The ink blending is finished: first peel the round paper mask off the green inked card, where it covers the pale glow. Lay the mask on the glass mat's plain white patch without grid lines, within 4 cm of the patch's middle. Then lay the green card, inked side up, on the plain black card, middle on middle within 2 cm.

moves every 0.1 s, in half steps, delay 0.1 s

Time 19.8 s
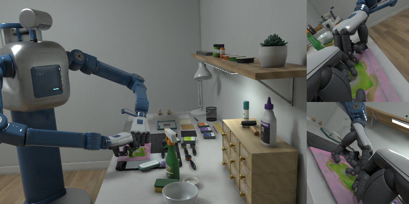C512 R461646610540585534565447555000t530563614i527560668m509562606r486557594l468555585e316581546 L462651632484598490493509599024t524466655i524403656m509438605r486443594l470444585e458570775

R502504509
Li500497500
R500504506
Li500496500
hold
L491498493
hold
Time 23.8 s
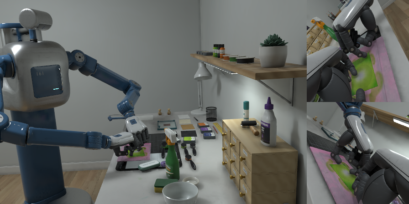C512 R461646610539586534565448556000t530563614i526561668m509562605r486557594l468555585e318580546 L467651633517599498465508593025t523466655i524401656m509438605r486443594l470444585e451582774

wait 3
L498498499
L499498498
L497498495
hold
L499498498
L499498498
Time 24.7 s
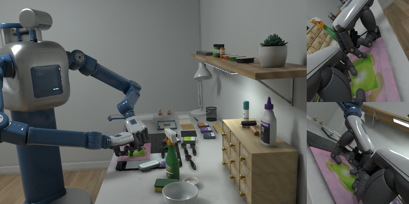C512 R461646610539586534565448556000t530563614i526561668m509562605r486557594l468555585e318580546 L468651633517599498465508593025t524466655i524401656m509438605r486443594l470444585e451583773

hold
Rm500499501
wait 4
Rm499501500 L499500498t500499500
hold
hold
Ri499495498 L498498499500496500500
L501498502499486502500
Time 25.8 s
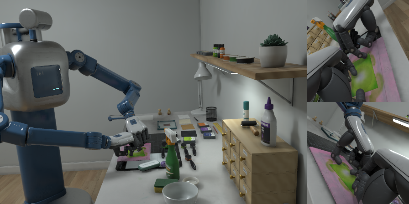C512 R461646610539585534565448555000t530563614i526561668m508562606r486557594l468555585e317580546 L468651632517599497464509593025t523466654i524401656m509438605r486443594l470444585e451583773

L503500505496476505500
L504500507496468505500
Rm501500500 L504498507499468504500
R496504501 L503498505499478502500
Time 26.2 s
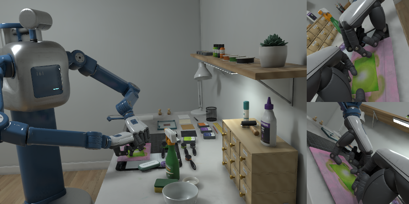C512 R461646611539586534565448556000t530563614i527560668m508562606r486557594l468555585e318580546 L468652633514599498448509585025t523465654i524401656m509438605r486443594l470444585e449586773

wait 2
Lt500501500
Ri499495498
Ri499495499
Ri500494499 L498500499
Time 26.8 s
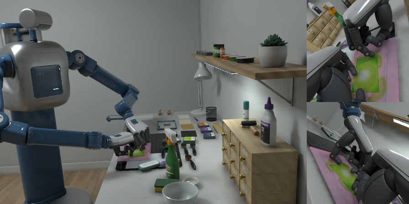C512 R462646611539586534565448556000t530563614i527560668m509562606r486557594l468555585e318580546 L469652634513599499443509582025t523466654i524401656m509438605r486443594l470444585e447589772

Ri500494499
Ri500492500
R496506501i499496500
R494506500i499498499
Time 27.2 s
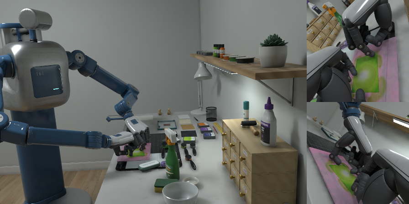C512 R462645611539586534565448556000t530563614i527557670m509562606r486557594l468555585e318580546 L469652634513599499443509582025t523466654i524401656m509438605r486443594l470444585e447589772

Ri498495498 L499500498t501500501
R497506497i500497499
R498504499
R498504499
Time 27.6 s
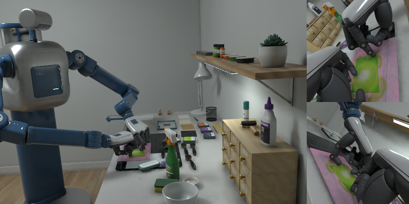C512 R461645611539586534565448556000t530563614i527554671m509562606r486557594l468555585e318579545 L469652634513599499443509582025t523466654i524401656m509438605r486443594l470444585e447589771

Ri500498499
L498498499
Ri500499500 Lt501499501
hold
Ri499500500
L497500497t501499500
Ri500501500
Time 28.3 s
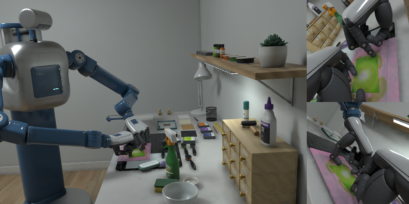C512 R461645611539586534565448556000t530562614i527555671m509562606r486557594l468555585e318579545 L469651634513599499443509582025t523466655i524401656m509438605r486443594l470444585e447589771

Ri499502501
Ri499503501 L499498498t502499500
Ri500503502
Ri500504502
Lt502498500
Ri500503501
hold
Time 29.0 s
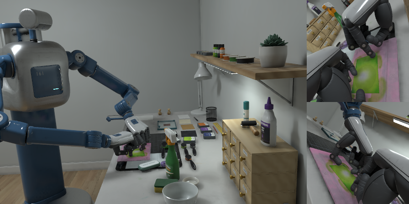C512 R461645610539586534565448556000t530563614i527557672m509562606r486557594l468555585e318579545 L469651633513599499443508582026t523467655i524401656m509438605r486443594l470444585e447589771

Lt502497499
hold
L497496497
Ri499501501
L499496498
Ri499500500 Lt499501500
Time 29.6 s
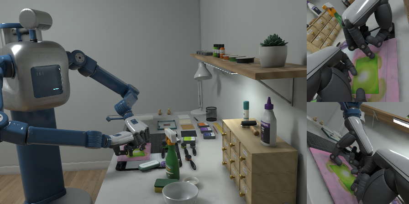C512 R461645611539586534565448556000t530563614i527558673m509562606r486557594l468555585e318579545 L469651633513599499443509582024t525464654i524401656m509438605r486443594l470444585e447590771

hold
Ri499501500
R498504499
L498496501
L496496505
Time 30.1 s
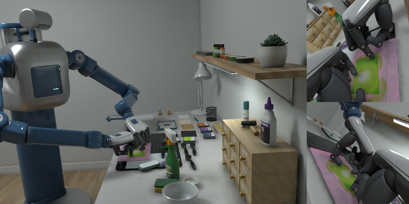C512 R461645611539586534565448556000t530563614i526559673m509562606r486557594l468555585e318579545 L469651633513599499443509582025t524465654i524401656m509438605r486443594l470444585e447589771

L496496507
Ri499500500 L496498505
L497500503
Ri500499500
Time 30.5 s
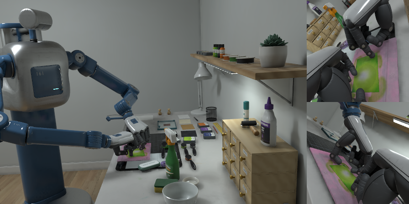C512 R461645611539586534565448556000t530563614i526560673m509562606r486557594l468555585e318579545 L469651634513599499443509582025t524465654i524401656m509438605r486443594l470444585e447589772

L498500501
hold
hold
Ri499501500
Ri499502500
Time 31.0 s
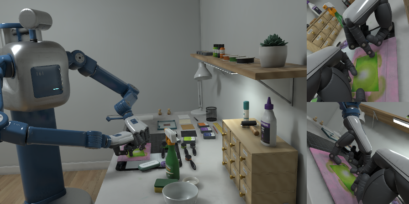C512 R461645611539586534565448556000t530563614i526559673m509562606r486557594l468555585e318579545 L468651634513599499443509582025t524465654i524401656m509438605r486443594l470444585e447589772

Ri499502501
Ri499502501
L498498499
hold
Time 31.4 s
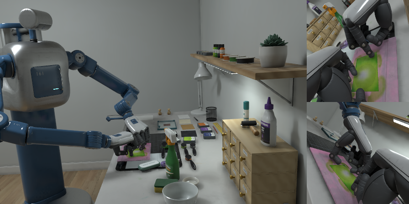C512 R461645611539586534565448556000t530563614i526561674m509562606r486557594l468555585e318579545 L468651634513599499443509582025t524465654i524401656m509438605r486443594l470444585e447589772

Ri499501500 L499500498
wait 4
Ri499500500
Ri500499500 L498498499
hold
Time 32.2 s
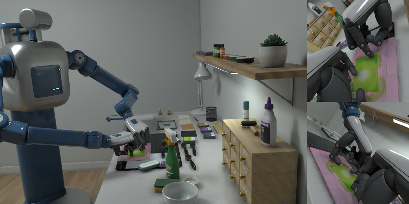C512 R461645611539586534565448556000t530563614i526561674m509562606r486557594l468555585e318580545 L469652634513599499443509582025t524465654i524401656m509438605r486443594l470444585e447589772

Ri500498499
Ri500499499
hold
hold
L498498499t500501501
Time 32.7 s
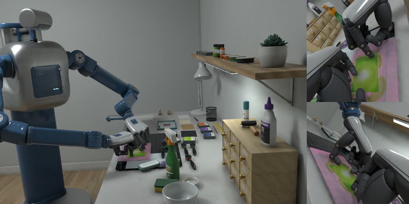C512 R461645611539586534565448556000t530563614i526561674m509562606r486557594l468555585e318580545 L469652634513599499443509582025t524466654i524401656m509438605r486443594l470444585e447589772

Ri500498499
Ri500497499
hold
Ri500496498 L498500499
hold
Lt499500500
L498498499
Ri501496498
Ri501495498
L498498499
Ri501494498
Ri501494497
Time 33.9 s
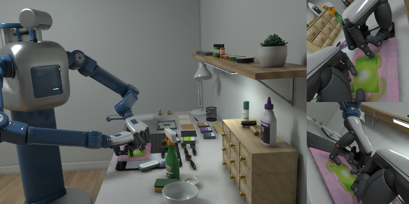C512 R461645611539586534565448556000t530563614i526560673m509562606r486557594l468555585e318580546 L469652634513599499443509582025t523466655i524401656m509438605r486443594l470444585e447589772

hold
hold
Ri500497498 L498498499t501500500
hold
Ri500498499
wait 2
R496504499
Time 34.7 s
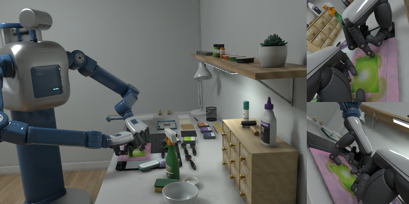C512 R461645611539586534565448556000t530563614i526557672m509562606r486557594l468555585e318579545 L469651634513599499443509582025t523466655i524401656m509438605r486443594l470444585e447589772

L499498498
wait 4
L496496499
hold
hold
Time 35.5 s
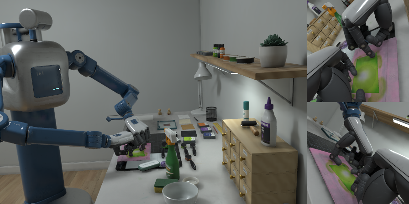C512 R461645611539586534565448556000t530563614i526557672m509562606r486557594l468555585e318579545 L469651633513599499443509582026t523466655i524401656m509438605r486443594l470444585e447589771

hold
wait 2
L499498502
hold
hold
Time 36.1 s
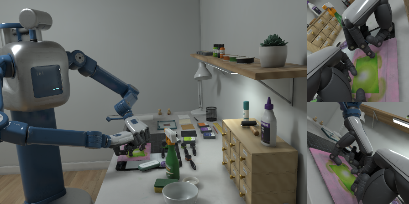C512 R461645611539586534565448556000t530563614i526557672m509562606r486557594l468555585e318579545 L469651633513599499443509582025t524466655i524401656m509438605r486443594l470444585e447589771

L498498499
hold
L498498499502500499500
L494498500505502495500
L489496501508502492500
L487496501509500490500
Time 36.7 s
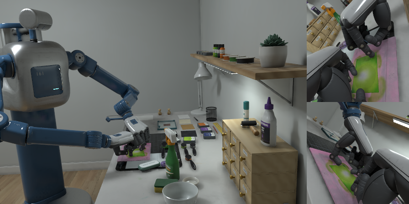C512 R461645611539586534565448556000t530563614i526557672m509562606r486557594l468555585e318579545 L468651634515599501444508582025t524466655i524401656m509438605r486443594l470444585e447590771

L489496501509500490500
Ri500498499
hold
hold
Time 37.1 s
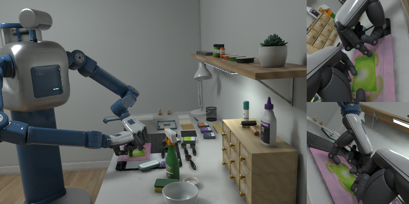C512 R461645611539586534565448556000t530563614i526557672m509562606r486557594l468555585e318579545 L467651634520598506444507583025t524466655i524401656m509438605r486443594l470444585e447592768

hold
L498500499
hold
L498502499
hold
L498498499
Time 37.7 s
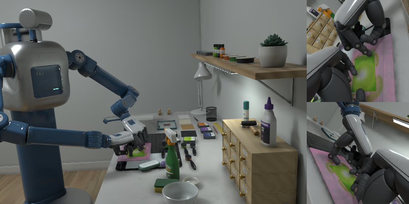C512 R461645611539586534565448556000t530563614i526557672m509562606r486557594l468555585e318579545 L467651634520598506444507583025t524466654i524401656m509438605r486443594l470444585e447592768

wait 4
L498498501
hold
Lt499500501
hold
L496498499
hold
L499500498t500501500
Ri500499500
hold
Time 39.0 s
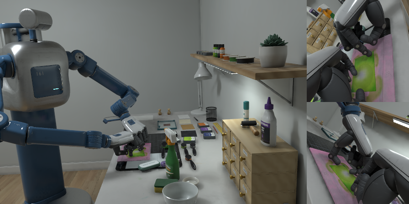C512 R461645611539586534565448556000t530563614i526557672m509562606r486557594l468555585e318579545 L467651634520598506444507583025t523466655i524401656m509438605r486443594l470444585e447592768

Lt501500500
L498498501
Ri500500499
Ri500501500 L498498499
hold
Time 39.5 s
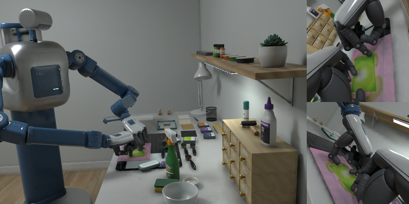C512 R461645611539586534565448556000t530563614i526558672m509562606r486557594l468555585e318579545 L467651634520598506444507583025t523466654i524401656m509438605r486443594l470444585e447592768

Lt501500500
hold
hold
L498498499
hold
Ri500499500
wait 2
L499500498
Ri500501500
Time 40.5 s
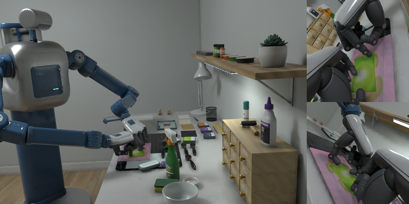C512 R461645611539586534565448556000t530563614i526558673m509562606r486557594l468555585e318579545 L467651634520598506444507583025t524466654i524401656m509438605r486443594l470444585e447592767

Ri499501500 Lt500501501
Ri499502500
Ri499501501
hold
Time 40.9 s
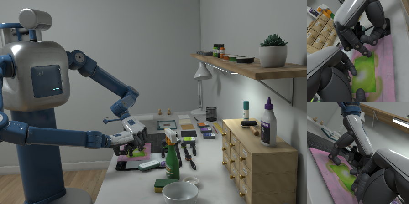C512 R461645611539586534565448556000t530563614i526558672m509562606r486557594l468555585e318579545 L467651633520598506444507583025t524466654i524401656m509438605r486443594l470444585e447592767

Lt499501501
hold
L498498499
Ri500501500
Ri499501500 L498500499
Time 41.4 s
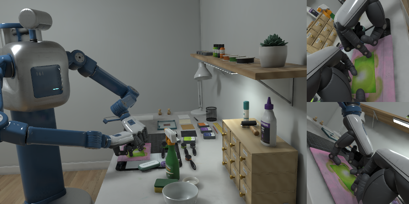C512 R461645610539586534565448556000t530562614i526560674m509562606r486557594l468555585e318579545 L467651633520598506444507583025t523466655i524401656m509438605r486443594l470444585e447592767

R498502501i499503501
Ri499503501
hold
Lt501500500
R498504501
Ri499501500
L498498499
Ri499500500
hold
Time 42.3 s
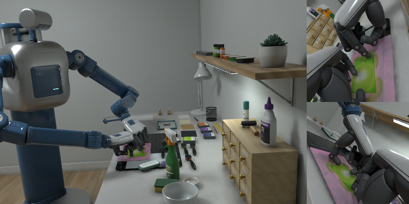C512 R461645610539586534565448556000t530563614i526561674m509562606r486557594l468555585e318579545 L467651633520598506444507583025t523466655i524401656m509438605r486443594l470444585e447592767

Ri500499500
Ri500498499
Ri500498499 L499500498
Ri500498499
Ri500498499 Lt501499500
Ri500497499
hold
R498504501 L498498499t501498500
L499494498
L499490496
L500486494
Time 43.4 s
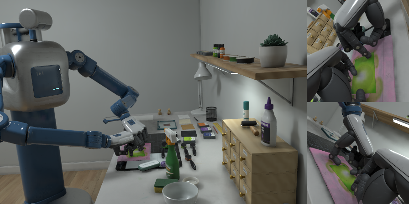C512 R461645611539586534565448556000t530563614i526559673m509562606r486557594l468555585e318580545 L467651633520598506444507583025t524466655i524401656m509438605r486443594l470444585e447592767

L497488495t499500500
Ri500499499 L497490497
hold
Lt500501500
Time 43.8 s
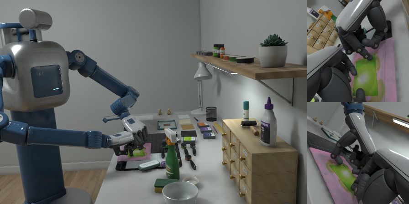C512 R461645611539586534565448556000t530563614i526560673m509562606r486557594l468555585e318579545 L467649632520598506444507583024t523465655i524401656m509438605r486443594l470444585e447592766

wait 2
Ri500498499 L498500506501500498500
Ri500497499 L497502512499500498500
L494504513497500497500
Ri500496499 L495504509495500496500
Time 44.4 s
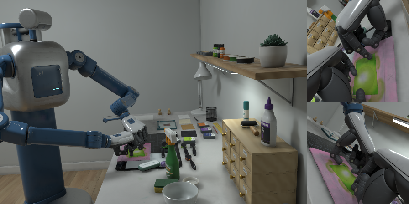C512 R461645611539586534565448556000t530563614i526560673m509562606r486557594l468555585e318580545 L467650633521598505444507583025t523466655i524401656m509438605r486443594l470444585e447592767

L496504505
hold
Ri501495497
hold
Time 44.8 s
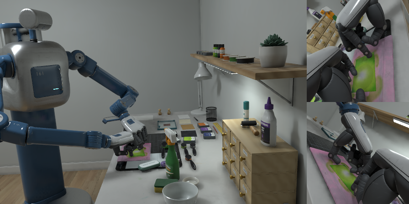C512 R461645611539586534565448556000t530562614i526560674m509562606r486557594l468555585e318580545 L467650634522597503444510583025t523466655i524401656m509438605r486443594l470444585e446592769

R498502501i500497498
R496504499i499500500
hold
Ri500501500
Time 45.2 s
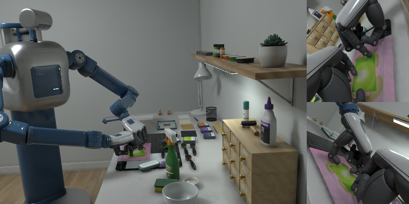C512 R461645611539586534565448556000t530563614i526559673m509562606r486557594l468555585e318579545 L467651634522597503444510582025t523466655i524401656m509438605r486443594l470444585e446592769

hold
hold
Ri500499500
R496506501
Ri500498499 L498500501
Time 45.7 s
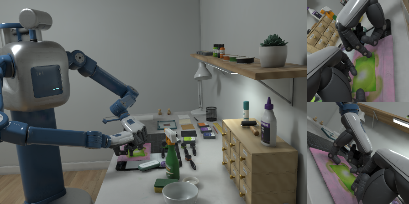C512 R461645611539586534565448556000t530563614i526560673m509562606r486557594l468555585e318579545 L467651634522597503444510582025t523466655i524401656m509438605r486443594l470444585e446592769

Ri500498499
hold
Ri500497499 L500500500
hold
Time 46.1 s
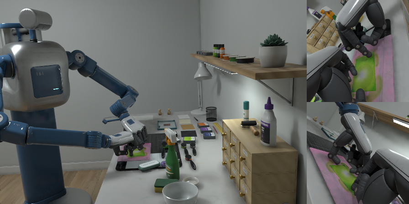C512 R461645611539586534565448556000t530563614i526560673m509562606r486557594l468555585e318580545 L467651634522597503444510582025t523466655i524401656m509438605r486443594l470444585e446592769

L498502499
hold
L498498499
Ri500498499
hold
Ri500499499
hold
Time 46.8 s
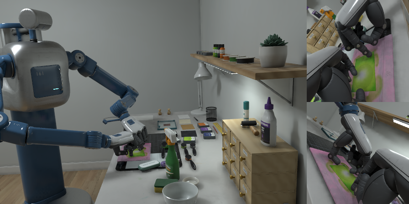C512 R461645611539586534565448556000t530563614i526560673m509562606r486557594l468555585e318580545 L467651634522597503444510582025t523466654i524401656m509438605r486443594l470444585e446592769

hold
hold
Ri500498499 L497498497t501500501
Ri500497499
hold
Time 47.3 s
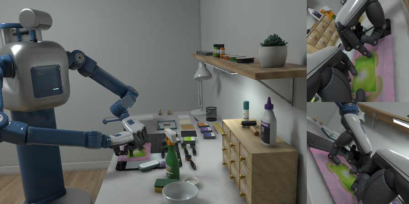C512 R461645611539586534565448556000t530563614i526560673m509562606r486557594l468555585e318580545 L467651634522597503444510582025t523466655i524401656m509438605r486443594l470444585e446592769

Ri501496498
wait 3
Ri500495498
hold
Ri501495498
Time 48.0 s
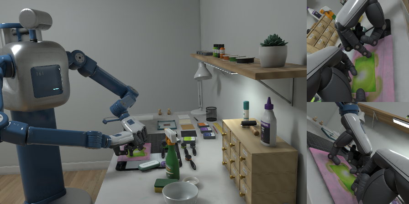C512 R461645611539586534565448556000t530563614i526560673m509562606r486557594l468555585e318580545 L467651634522597503444510582025t524466655i524401656m509438605r486443594l470444585e446592769

Lt500500499
hold
hold
L499498498
Lt500500501
